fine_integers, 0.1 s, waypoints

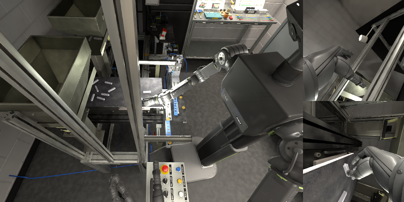R 463 -328 927, 27 -65 -71, 92 38 -1, 12, tips 13 22 105, 12 57 105, 5 37 62, -8 34 56, -18 33 50. L 548 194 1457, 15 -98 13, -88 -19 -43, 81, tips 13 10 103, 18 -89 104, 3 -89 105, -11 -90 102, -24 -88 86. Base. Camera 533 235 1793, -11 -55 -83, -99 17 2
46278,-32758,92692,13471,20274,-5667,1164,1251,2239,10458,1247,5666,10491,542,3660,6217,-802,3393,5593,-1759,3269,4980,54781,19362,145659,10082,-13761,17240,8060,1262,1029,10332,1775,-8898,10427,332,-8947,10526,-1057,-9013,10209,-2364,-8787,8574,0,0,0

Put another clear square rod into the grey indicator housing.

46407,-33186,91092,13420,20235,-5532,492,1255,2768,10458,1247,5266,10591,520,3594,6179,-804,3399,5596,-1742,3268,4990,54773,19357,145660,10074,-13768,17251,8060,1262,1028,10332,1775,-8898,10428,332,-8947,10526,-1057,-9014,10208,-2364,-8787,8575,45,55,-2
